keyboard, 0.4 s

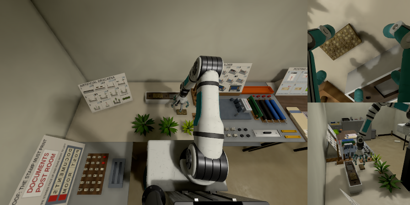R 242 938 579, -1 100 0, 0 0 100, 122, tips 0 -69 147, 66 -21 147, 40 56 147, -40 56 147, -66 -21 147. Base. Head 0 57. Camera 1048, 0 84 54, 100 0 0

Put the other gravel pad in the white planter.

> d32 f33 s20
